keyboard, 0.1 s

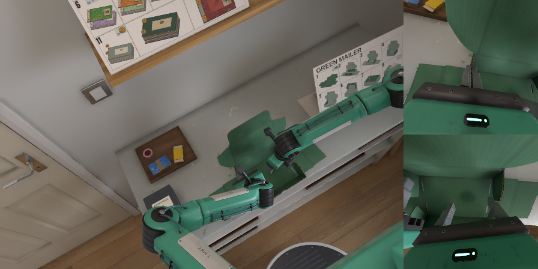R 144 1121 468, -8 99 10, 74 -1 68, 81. L -7 1134 429, -35 71 61, 87 0 50, 2. Base. Camera 1186, -12 87 48, 99 14 0

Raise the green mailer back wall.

R> d2 r5 s3 q4 L> x2
